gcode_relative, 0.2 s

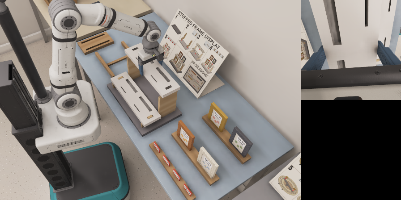R 468 61 224, 0 -1 -100, -96 -28 0, 96. Base. Camera 205 -872 1252, 16 58 -80, 96 -27 0

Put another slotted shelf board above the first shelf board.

G91 G1 X0.1 Y0.0 Z-2.2 A0.0 B0.0 C0.0 S79.9
